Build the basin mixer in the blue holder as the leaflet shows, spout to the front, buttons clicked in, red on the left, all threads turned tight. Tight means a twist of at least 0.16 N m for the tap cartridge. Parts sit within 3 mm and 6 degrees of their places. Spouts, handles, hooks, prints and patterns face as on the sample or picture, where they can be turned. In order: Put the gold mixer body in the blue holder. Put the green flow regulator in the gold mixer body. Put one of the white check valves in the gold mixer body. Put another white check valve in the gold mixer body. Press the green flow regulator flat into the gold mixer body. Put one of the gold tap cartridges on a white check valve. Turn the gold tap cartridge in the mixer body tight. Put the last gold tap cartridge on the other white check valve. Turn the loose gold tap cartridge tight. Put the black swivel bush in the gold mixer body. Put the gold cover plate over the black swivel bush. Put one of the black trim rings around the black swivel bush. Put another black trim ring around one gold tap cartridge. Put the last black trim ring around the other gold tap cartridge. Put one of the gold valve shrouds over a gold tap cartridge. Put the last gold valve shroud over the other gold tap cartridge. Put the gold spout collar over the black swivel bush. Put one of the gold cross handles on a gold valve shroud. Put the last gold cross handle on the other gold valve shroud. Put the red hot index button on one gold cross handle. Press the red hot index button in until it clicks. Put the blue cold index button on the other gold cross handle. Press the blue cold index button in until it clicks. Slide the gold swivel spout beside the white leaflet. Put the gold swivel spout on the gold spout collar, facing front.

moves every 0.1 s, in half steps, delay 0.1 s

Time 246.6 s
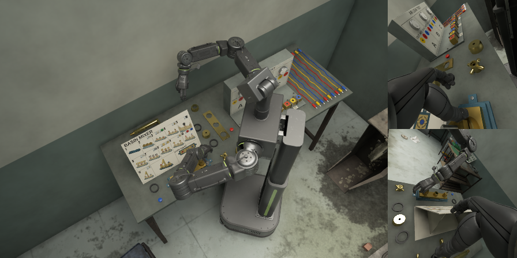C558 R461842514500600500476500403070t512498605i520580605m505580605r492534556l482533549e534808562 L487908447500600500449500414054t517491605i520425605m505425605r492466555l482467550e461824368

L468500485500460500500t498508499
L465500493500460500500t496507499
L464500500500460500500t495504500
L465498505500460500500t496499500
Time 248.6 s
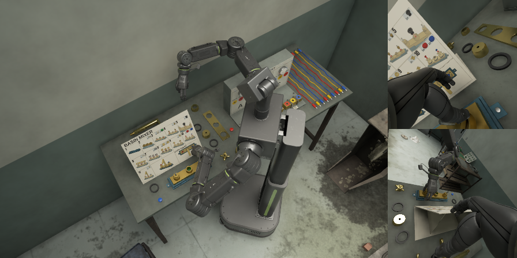C558 R461842515500600500476500403070t512498605i520580605m505580605r492534556l482533549e534808562 L477908449500600500558500419056t518494604i520425605m505425605r492466555l482467550e478851356

L494500472t495506500
L488500477t495503500
L482500481t497498500
L479500488t497496500
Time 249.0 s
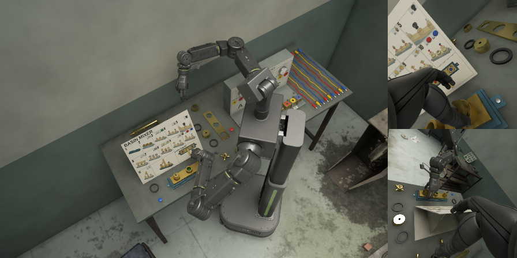C558 R461842514500600500476500403070t512498605i520580605m505580605r492534556l482533549e533808562 L476908444500600500560500420065t515502604i520425605m505425605r492466555l482467550e480850352

L475498496t497494500
L476498504t499496501
L478498511
L482498519t500495501
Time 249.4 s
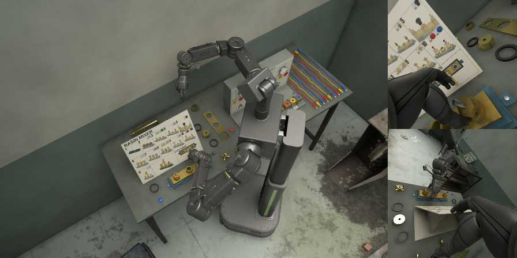C558 R461842514500600500476500403070t512498605i520580605m505580605r492534556l482533549e533808562 L471908443500600500559500420063t512501604i520425605m505425605r492466555l482467550e479848350

L487498523t501493501
L494498526
L504500527t504493500
L513500526t505494500
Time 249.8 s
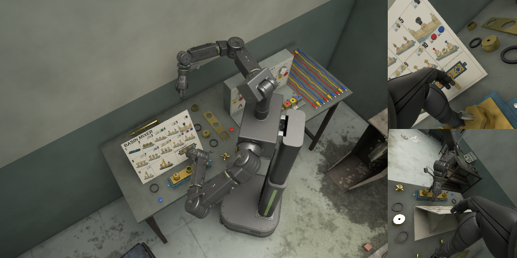C558 R461842514500600500476500403070t512498605i520580605m505580605r492534556l482533549e533808561 L469908446500600500559500419061t509498604i520425605m505425605r492466555l482467550e478849353

L518498522
L525498517500500500500t506499500
L528500510t506502500
L532500502t505504500e499506507
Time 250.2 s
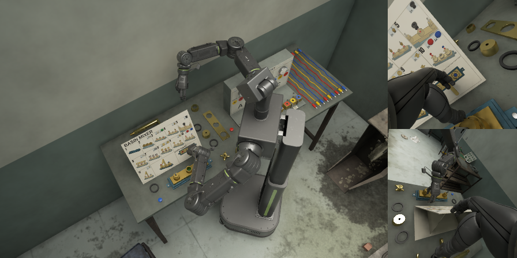C558 R461842514500600500476500403070t512498605i520580605m505580605r492534556l482533549e534808562 L471908451499600500559500419053t512490604i520425605m505425605r492466555l482467550e477851357

L531500494t504506500
L528500487t502507500
L522500485t501508500
Lt499509500
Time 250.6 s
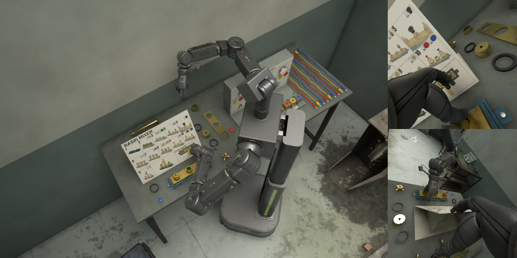C558 R461842515500600500476500403070t512498605i520580605m505580605r492534556l482533549e534808562 L475908451500600500559500419054t516491604i520425605m505425605r492466555l482467550e477852357

Lt497508500
Lt496507500
Lt496504500
Lt495501499
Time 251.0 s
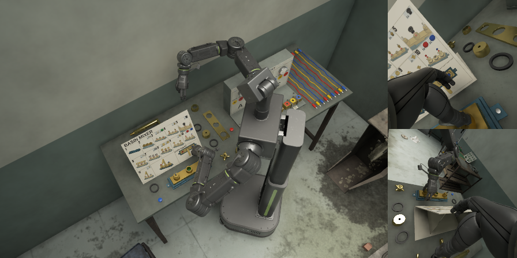C558 R461842514500600500476500403070t512498605i520580605m505580605r492534556l482533549e533808562 L477908449500600500559500419063t516501605i520425605m505425605r492466555l482467550e478852356

L502500494
L504500485t496498500
L503500477t496497500
L501498473t496496500
L493498474t496496500
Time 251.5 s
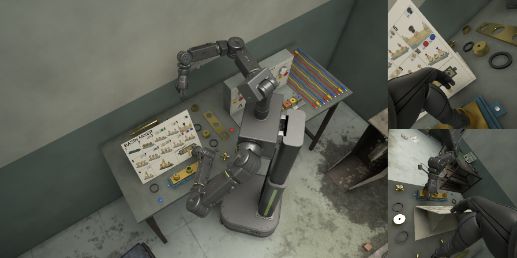C558 R461842514500600500476500403070t512498605i520580605m505580605r492534556l482533549e533808562 L477908448500600500559500419063t514501604i520425605m505425605r492466555l482467550e479851355

L486500476t496497500
L479500481t495497500
L476500488
L474498494t495495500
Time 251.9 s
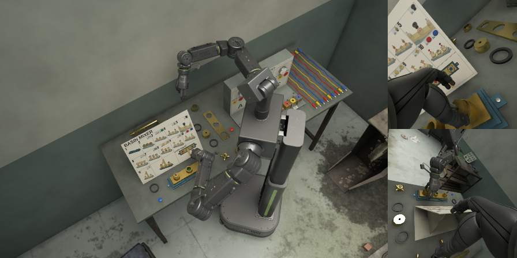C558 R461842514500600500476500403070t512498605i520580605m505580605r492534556l482533549e533808561 L475908444500600500559500419062t513500604i520425605m505425605r492466555l482467550e480850351

L472498503
L476498511t498494500
L482498519t501494500
L490498522t503499500
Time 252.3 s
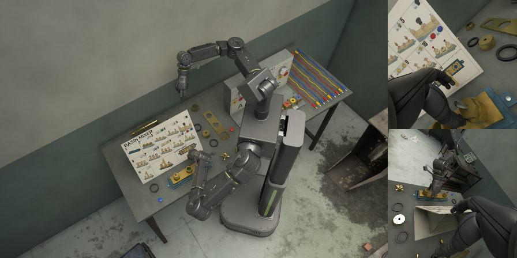C558 R461842514500600500476500403070t512498605i520580605m505580605r492534556l482533549e533808561 L471908444500600500559500419059t508496604i520425605m505425605r492466555l482467550e479848351

L497498523t504502500
L504498524t505502501
L510498523t506501501
L518498522t507500501
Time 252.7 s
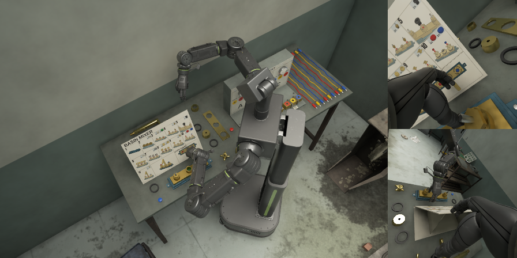C558 R461842514500600500476500403070t512498605i520580605m505580605r492534556l482533549e534808562 L469908448500600500559500419059t508497604i520425605m505425605r492466555l482467550e477849355

L525500517t508501501e495508519
L530500511t509502500
L532500502t509504500
L534500496t507506499
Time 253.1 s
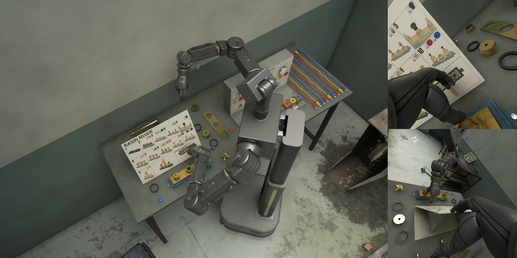C558 R461842514500600500476500403070t512498605i520580605m505580605r492534556l482533549e534808562 L472908451500600500559500419055t511492605i520425605m505425605r492466555l482467550e476851358

L537500492t504507499
L538500482t501507499
L531500468t497502500
L517500453t495499500
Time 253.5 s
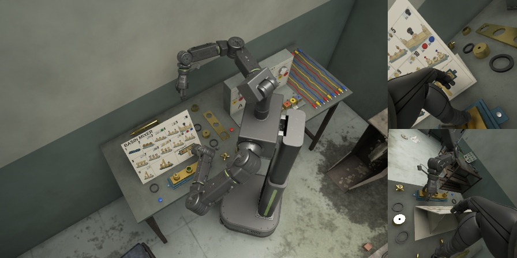C558 R461842514500600500476500403070t512498605i520580605m505580605r492534556l482533549e534808562 L477908450500600500559500419061t518498604i520425605m505425605r492466555l482467550e478852357

L502498443
L493498448t497498500
L492498465
hold
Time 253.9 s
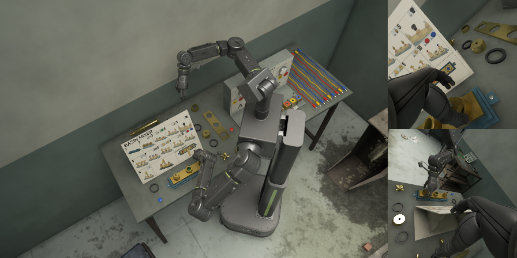C558 R461842514500600500476500403070t512498605i520580605m505580605r492534556l482533549e533808562 L479908442500600500559500419060t513498604i520425605m505425605r492466555l482467550e481850349

hold
hold
hold
L503498500500516500500t500494500i500505500m500505500
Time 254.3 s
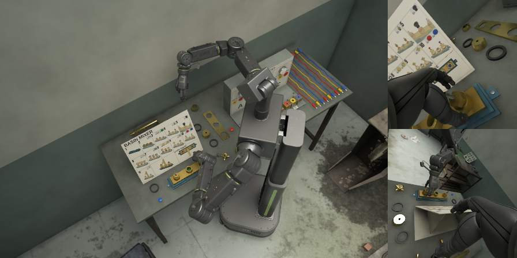C558 R461842514500600500476500403070t512498605i520580605m505580605r492534556l482533549e533808562 L478908440500600500559500419059t513497604i520425605m505425605r492466555l482467550e482849347

L503498500500530500500
L501498498500542500500t500494500i500505500m500505500e477460497
L500498500500546500500t500495500i500505500m500505500
L501500498498546499500t500495500i500505500m500505500
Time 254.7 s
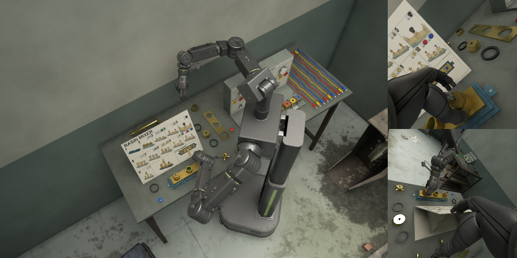C558 R461842514500600500476500403070t512498605i520580605m505580605r492534556l482533549e533808562 L478908440500600500547500412049t513492604i520429605m505429605r492466555l482467550e480846347

L503500500498546499500t500495500i500505500m500505500
L503498500500546500500t500496500i500505500m500505500
L503498500500544500500t500496500i500505500m500504500
L503498500501530498500t500496500i500505500m500504500
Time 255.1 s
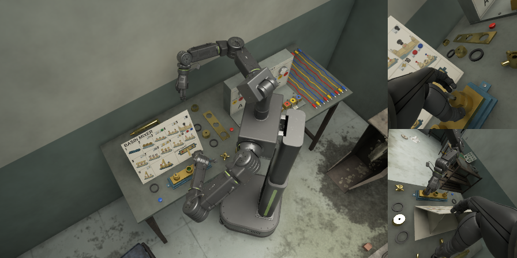C558 R461842514500600500476500403070t512498605i520580605m505580605r492534556l482533549e533808562 L478908440500600499521499402038t513486604i520435605m505435605r492466555l482467550e476839348

Li500505500m500504500
L501498498t500496500i500505500m500504500
Li500505500m500504500
Lt500501500i500505500m500504500
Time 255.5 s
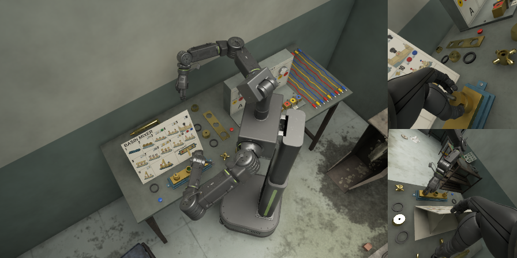C558 R461842514500600500476500403070t512498605i520580605m505580605r492534556l482533549e534808562 L478908441500600500508500400029t513483604i520441605m505440605r492466555l482467550e473835349

Li500505500m500504500
Li500501500m500504500
Lm500504500
Lt500499500i500502499m500500501
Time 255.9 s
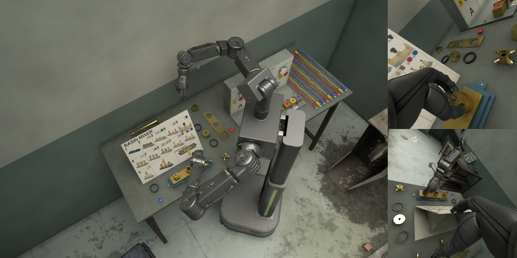C558 R461842514500600500476500403070t512498605i520580605m505580605r492534556l482533549e534808562 L478908441500600500508500400026t513484604i520445606m505445605r492466555l482467550e473835349

Lt501481496i499511497m500507497r500500499l500500499
Lt503464486i497519493m499516492r500500497l500500498
Lt506455475i496525488m499522487
Lt506457476m499521488l501500498
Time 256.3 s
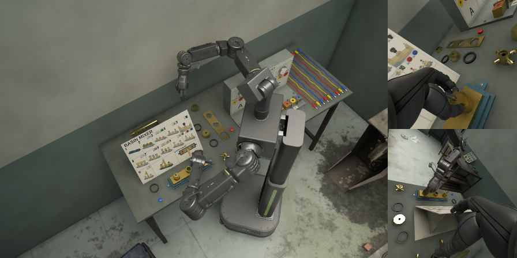C558 R461842514500600500476500403070t512498605i520580605m505580605r492534556l482533549e534808562 L478908441500600500508500400021t513480604i520446605m505446605r492466554l482467549e473835349

L501500498500504500500t506456476i496526488m500522488r500500498l501500498
L503500500500516500500t506457476m500522488r500500498
L503500500500532500500r500500498l500500498
L504500501500542500500t505462482i495523490m501518491r500500498l500500498
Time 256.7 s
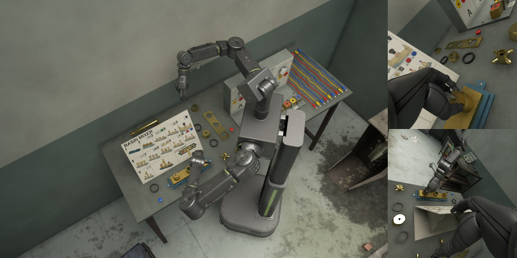C558 R461842514500600500476500403070t512498605i520580605m505580605r492534556l482533549e534808562 L478908440501600500503500400020t512480604i521447605m504447605r492466551l483467547e473834349

L504500498500546500500t505468486i495519492m500516492r499500498
L504500498500546500500t507465484i495519492m499517492r499500498l500500498e463446542
L502500497499546502500t510461481i495521491m497520490r500500498e472460539
L501500498499546502500t510458477i496524488m499522488r500499498l500499499e481478531
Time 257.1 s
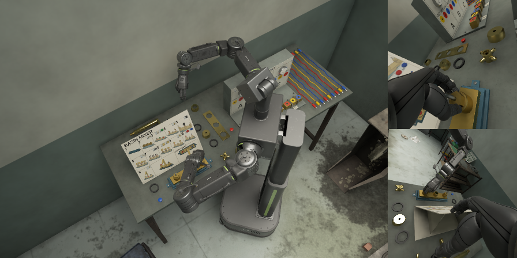C558 R461842514500600500476500403070t512498605i520580605m505580605r492534556l482533549e534808562 L479908440501600500480500402020t509480604i520448605m505446605r492466549l482467545e467826355

L501500498500546500500t509464483i496521491m498519491l500499499e491500521
L502500497500548500500t508463483
L502500497502548501500t509459479i497523489m499520489r500499499l500499499
L503500500500548500500t507456475i500528486m504516491
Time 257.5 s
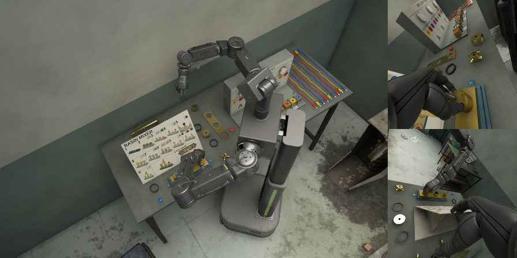C558 R461842514500600500476500403070t512498605i520580605m505580605r492534556l482533549e534808562 L479908440500600499451499413018t514479604i515446606m500451604r492465547l482466543e465824359

L504500498500548500500t504457475m504515491r500499499
L508498496501548498500
L508498496500546500500
L505498497500546500500
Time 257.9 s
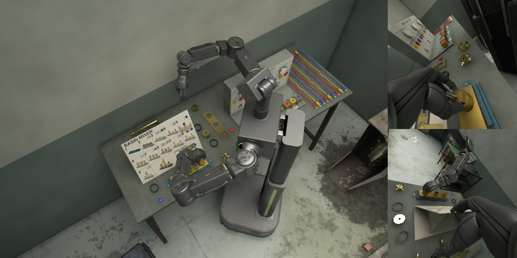C558 R461842514500600500476500403070t512498605i520580605m505580605r492534556l482533549e534808562 L478908441500600500428500430017t514479604i520446606m501452603r492464547l482465543e464827362

L505500497500546500500
L505500497500548500500e490504535
L505498497500548500500
L505498497499548502500
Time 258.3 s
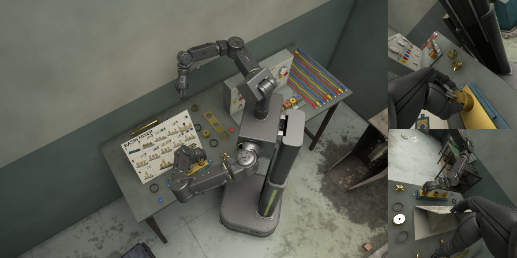C558 R461842514500600500476500403070t512498605i520580605m505580605r492534556l482533549e534808562 L479908440500600500414501449017t513478604i520446606m501452603r492464547l482465543e463829366

L505498497499548502500t505458475i496529485m503514492
L504498495499546502500
L505500494500548500500e492500542
L502500491499546502500e489488545
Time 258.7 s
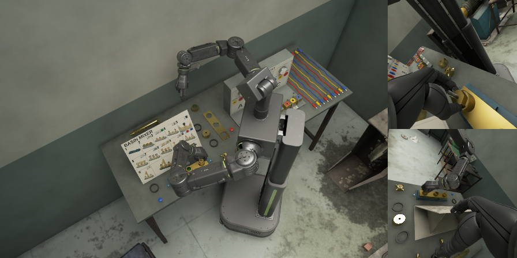C558 R461842515500600500476500403070t512498605i520580605m505580605r492534556l482533549e534808562 L479908441500600500403500475017t511478604i521446606m507449604r492464547l482465543e461829373

L500500490499548502500e490486548
L499498492499546502500
L499498494499548502500t515459477
L498498496499546502500e494488549
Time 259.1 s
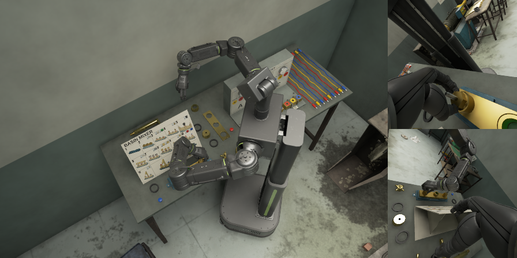C558 R461842514500600500476500403070t512498605i520580605m505580605r492534556l482533549e534808562 L479908440501600500400501506015t503477603i521449605m508449604r492464547l482465543e460827380

L498498496500548503500t518459476m496518490e493478551
L498498496500546503500e493468553
L498498496500544503500e495466555
L498498496500532503500t517461479i495526487m498516492
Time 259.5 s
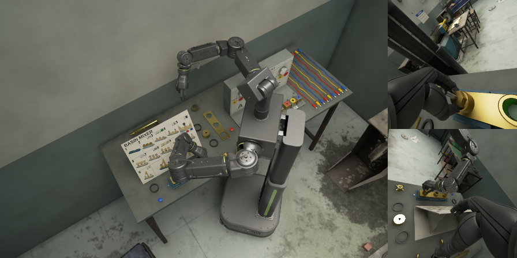C558 R461842514500600500476500403070t512498605i520580605m505580605r492534556l482533549e534808562 L479908440501600500406501534016t507478603i520448605m506449604r492464547l482465543e459825388

Lt516458475i495528485m498517491
hold
Li495529484
hold
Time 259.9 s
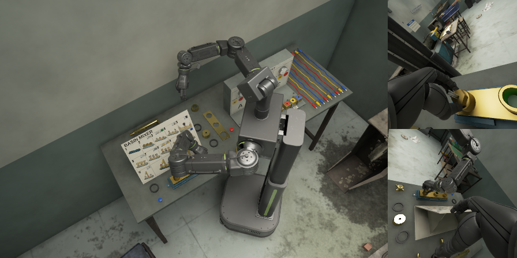C558 R462842515500600500476500403070t512498605i520580605m505580605r492534556l482533549e534808562 L480908441501600500410500544017t512478604i521447606m508449604r492464547l482465543e458822393

L501500496500500500500
hold
hold
hold
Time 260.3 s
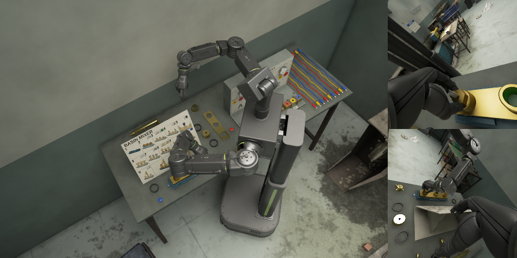C558 R461842515500600500476500403070t512498605i520580605m505580605r492534556l482533549e533808561 L480908441501600500410501544018t514479604i521447606m508450604r492464547l482465543e458822394

Lt510460479i495526487m497514493
Lt504482494i498512496m498506497
Lt498500500i500499500m500499500
Lt498501500m500498500
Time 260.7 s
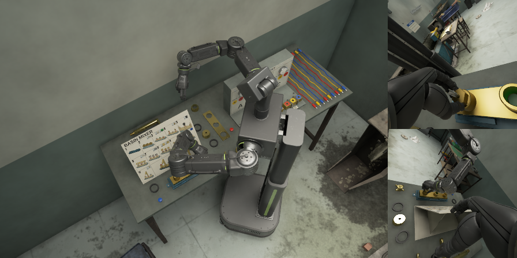C558 R461842515500600500476500403070t512498605i520580605m505580605r492534556l482533549e533808562 L480908441501600500410501544019t515480604i521446606m507451604r492464547l482465543e458822394

Lt499501500i500498500m501497500
Lt500501500i500498500m501497500
Lt501503499i500496500m501494500
Lt500506499i499492499m500487500r500501501l500501501
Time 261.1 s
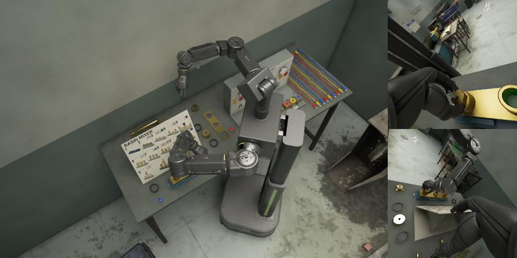C558 R461842514500600500476500403070t512498605i520580605m505580605r492534556l482533549e534808562 L480908440501600500410501544024t513483604i521444606m508447604r492464547l482465543e458822394

Lt500508500i499490499m499483500r500502505l500502504
Lt499505501m498490501r500501504l500501503
Lt499501501i500496500r500501506l501501505
Lm498501500
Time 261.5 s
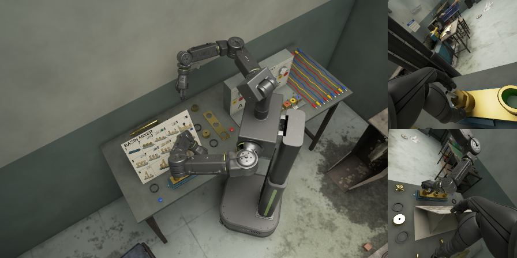C558 R461842514500600500476500403070t512498605i520580605m505580605r492534556l482533549e534808562 L480908440501600500410501544044t513490604i520434605m507432605r492466551l482467546e458822394

Lm499501500r500500504l501500503
Lr500500502
Ll500500501
L499498494r500500501
L496498492500498500500
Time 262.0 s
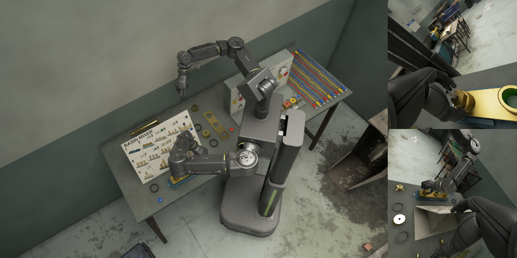C558 R461842514500600500476500403070t512498605i520580605m505580605r492534556l482533549e534808562 L480908440501600500410501544042t512488605i520433605m506433605r492466555l482467549e458822394

L496498492499486502500
L499500494499474502500
L502500497500462500500
L502500497502458501500e499500469
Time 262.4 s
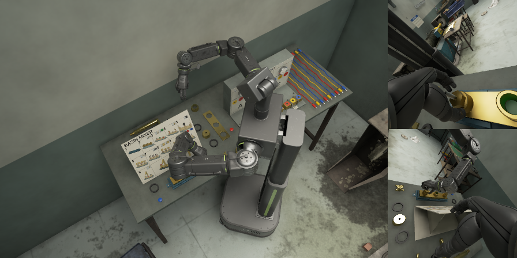C558 R461842515500600500476500403070t512498605i520580605m505580605r492534556l482533549e534808562 L479908440500600499407500538042t512488605i520433605m506433605r492466556l482467550e458822392

L502498497502456501500
L501498498500456500500
L501498498500456500500
L501500498500458500500
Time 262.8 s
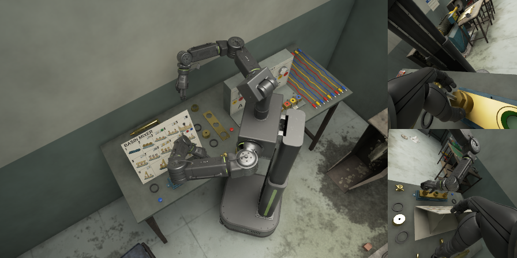C558 R461842514500600500476500403070t512498605i520580605m505580605r492534556l482533549e534808562 L479908440500600499400500510042t512488605i520433605m506433605r492466556l482467550e458822386

L501500498500458500500
L501500498500458500500e503500467
L501498498500456500500
L501498498502456501500
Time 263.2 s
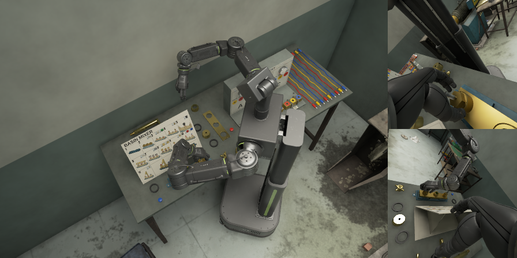C558 R461842514500600500476500403070t512498605i520580605m505580605r492534556l482533549e534808562 L479908440500600499401500488042t512488605i520433605m506433605r492466556l482467550e459822380

L503500500503456500500e504494470
L503500500503458500500
L501500498500458500500
L501498498500458500500
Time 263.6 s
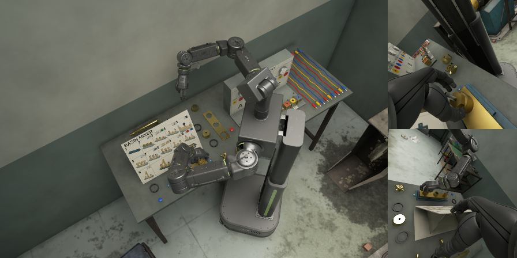C558 R461842514500600500476500403070t512498605i520580605m505580605r492534556l482533549e534808562 L479908440500600500409500460042t512488605i520433605m506433605r492466556l482467550e460821374

L501498498500468500500
hold
hold
hold
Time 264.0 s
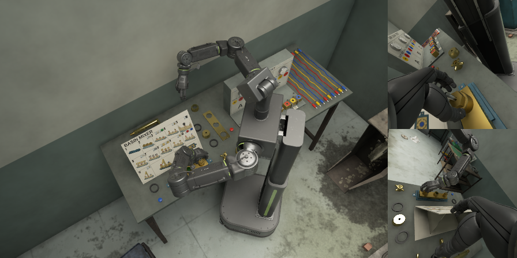C558 R461842514500600500476500403070t512498605i520580605m505580605r492534556l482533549e534808562 L479908440500600500417500444042t512488605i520433605m506433605r492466556l482467550e460820370

Lt500498500i500502500m500502500
Lt500495500i500505500m500505500
hold
Lt500495500i500505500m500505500
Lt500495500i500505500m500505500
